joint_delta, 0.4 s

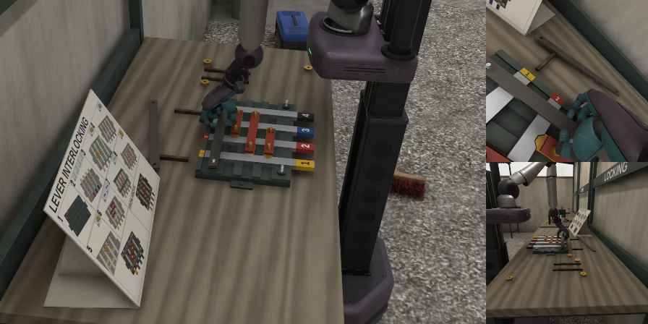R joints -29 54 -3 125 26 -22 3, 390 139 43, -21 -1 -98, 98 -2 -21, 11, tips 18 28 108, 18 64 109, 6 45 63, -10 43 56, -22 42 51. Torso joints 849. Base. Camera 354 1506 951, -2 -80 -60, -100 -1 5

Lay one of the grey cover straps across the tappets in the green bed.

R494498498503508501502489t499517490i504482489m500500500r500499500l500500500 B500500500
